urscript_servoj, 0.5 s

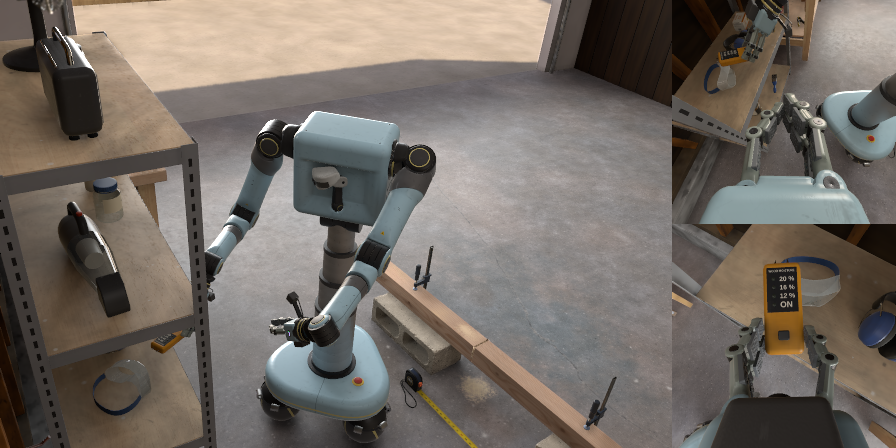R joints -4 20 104 2 -55 21, 496 -388 730, 67 -20 -72, -23 -97 6, 50. L joints 52 -12 39 49 -105 71, 525 -60 863, -40 -75 -52, -84 53 -12, 0. Torso joints 414. Camera 1826 414 2093, -82 -20 -53, -27 96 6
servoj([-0.0701, 0.3475, 1.8066, 0.0355, -0.9588, 0.3689]) # right
rq_move(131) # right
servoj([0.9054, -0.2118, 0.6850, 0.8601, -1.8392, 1.2427]) # left
rq_move(255) # left
set_torso([0.414])

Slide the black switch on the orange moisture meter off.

servoj([-0.0285, 0.3768, 1.6063, -0.1788, -0.9315, 0.8124]) # right
rq_move(155) # right
servoj([0.9061, -0.2117, 0.6834, 0.8600, -1.8389, 1.2421]) # left
